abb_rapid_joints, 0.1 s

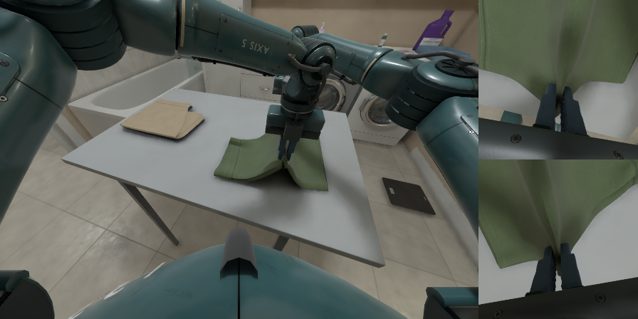R joints 100 16 -95 45 -81 95 -137, 619 -162 914, 0 1 -100, 23 97 1, 8. L joints 122 -10 -113 76 -50 73 59, 411 -117 915, 0 -1 -100, -24 -97 1, 8. Torso joints 266. Base. Head 0 45. Camera 111 0 1197, 71 0 -71, 0 -100 0
T_ROB_R: MoveAbsJ [99.9,15.6,-94.7,44.9,-81.2,95.2,-137.3], vmax, fine, tool0;
T_ROB_R: g_MoveTo 8.2;
T_ROB_L: MoveAbsJ [122.1,-9.7,-113.5,75.9,-50.3,73.3,58.9], vmax, fine, tool0;
T_ROB_L: g_MoveTo 8.0;
Set_torso [266.2];
Set_base [0.0,0.0,0.0];
Set_head [-0.1,44.9];

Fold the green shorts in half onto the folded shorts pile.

T_ROB_R: MoveAbsJ [101.2,15.3,-94.3,44.1,-80.8,96.7,-137.6], vmax, fine, tool0;
T_ROB_R: g_MoveTo 7.1;
T_ROB_L: MoveAbsJ [123.3,-9.4,-112.4,75.2,-49.5,75.1,58.5], vmax, fine, tool0;
T_ROB_L: g_MoveTo 4.6;
Set_head [0.0,44.9];
